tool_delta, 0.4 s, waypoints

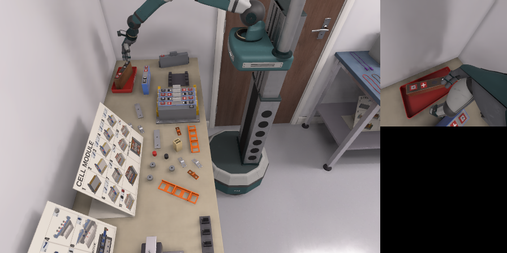R -400 771 1272, -6 89 -45, -52 36 78, 59, tips 15 10 124, 21 84 126, 4 84 126. Base. Camera 936, -1 74 67, 100 1 0

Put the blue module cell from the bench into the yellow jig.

R480482501505525550501t500500500i500500500m500500500 B500500500
